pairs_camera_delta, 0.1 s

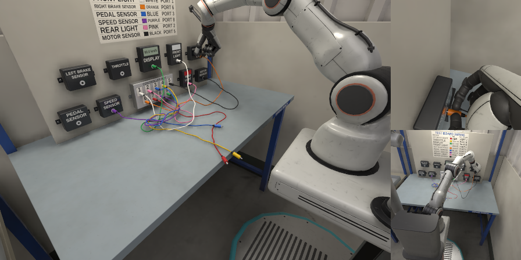R 24 -430 1127, -44 66 60, 69 -18 70, 0, tips 23 53 154, 30 79 157, 9 64 89, -14 62 79, -31 59 72. Base. Camera 422, -2 -86 -52

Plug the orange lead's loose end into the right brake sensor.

position x=-7 y=-2 z=+3 rotation rx=+0.0 ry=+0.4 rz=+0.2 thumb thumb_x=+7 thumb_y=+18 thumb_z=-9 index index_x=+0 index_y=-18 index_z=-13 middle middle_x=+0 middle_y=+0 middle_z=+0 ring ring_x=+0 ring_y=+0 ring_z=+0 little little_x=+1 little_y=+0 little_z=+0 | base forward=+0 left=+0 turn_left=+0.0
